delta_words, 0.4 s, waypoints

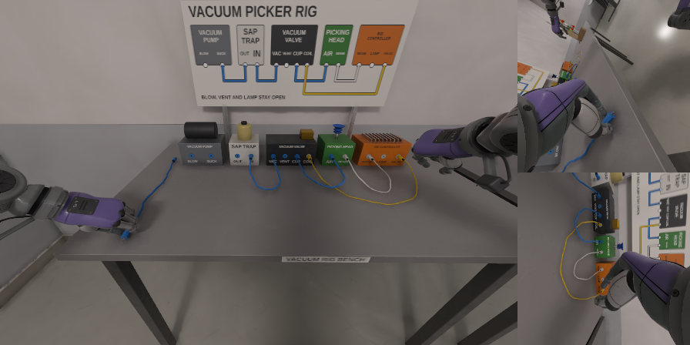R 419 217 388, 61 71 35, -50 0 87, 9, tips 15 29 125, 15 64 126, 7 43 74, -10 40 66. L -331 361 323, 1 91 42, -100 4 -7, 9, tips 15 -30 124, 15 -64 125, 6 -43 74, -10 -40 66. Base. Head 0 31. Camera 378, 0 52 86, 100 0 0

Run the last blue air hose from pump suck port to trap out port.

R right 0 open 1t500500500i500501500m500500499r499500500 L down 6 near 1 close 1t501499500i500501500m500500500r500500499 B500500500
